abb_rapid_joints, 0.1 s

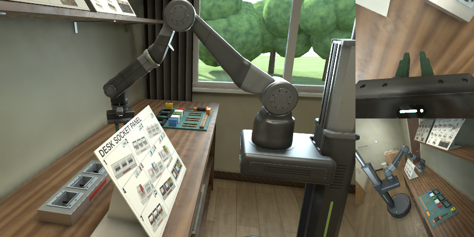R joints -6 59 68 1 53 67, 665 -4 103, 0 1 -100, 88 47 1, 20. Torso joints 520. Base. Camera 213 969 541, 20 -93 -32, -98 -21 0
MoveAbsJ [-5.6,58.9,68.2,0.5,52.6,67.1], vmax, fine, tool0;
g_MoveTo 19.7;
Set_torso [519.7];
Set_base [0.0,0.0,0.0];

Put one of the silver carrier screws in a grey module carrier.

MoveAbsJ [0.4,57.3,71.8,-0.3,50.3,55.4], vmax, fine, tool0;
